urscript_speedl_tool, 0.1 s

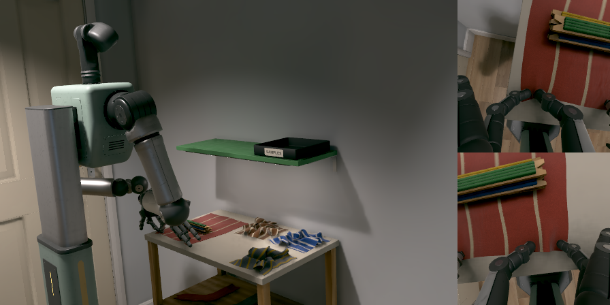R -240 682 1877, 26 93 25, 62 4 -78, 35, tips 0 -6 145, 23 103 129, 0 46 146, -23 102 129. L -344 684 1987, 27 94 22, 75 -6 -65, 4, tips 0 10 144, 23 -101 130, 0 -12 145, -23 -100 131. Base. Camera 701, -1 18 98, 100 6 0

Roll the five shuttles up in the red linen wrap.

speedl(in_tool([0.000, 0.000, 0.000, 0.00, 0.00, 0.00]), a=5) # right
rq_move(207) # right
set_thumb([0.000, 0.006, -0.021]) # right
set_index([0.000, -0.012, 0.001]) # right
set_middle([0.000, -0.069, 0.002]) # right
set_ring([0.000, -0.015, 0.007]) # right
speedl(in_tool([0.000, 0.000, 0.000, 0.00, 0.00, 0.00]), a=5) # left
rq_move(242) # left
set_thumb([0.000, 0.000, 0.000]) # left
set_index([0.000, 0.000, 0.000]) # left
set_middle([0.000, 0.000, 0.000]) # left
set_ring([0.000, 0.000, 0.000]) # left
set_base([0.000, 0.000, 0.00])
